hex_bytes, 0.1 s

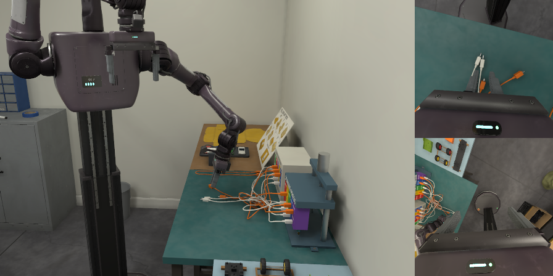R -198 115 934, 0 100 0, -89 0 -45, 110. L 29 629 1373, -28 96 -1, -6 0 100, 24. Base. Camera 706, 0 29 96, 100 0 0

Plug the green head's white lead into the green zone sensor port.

7FB8027FE8008008000008067F281F7E9803839C8A800800800
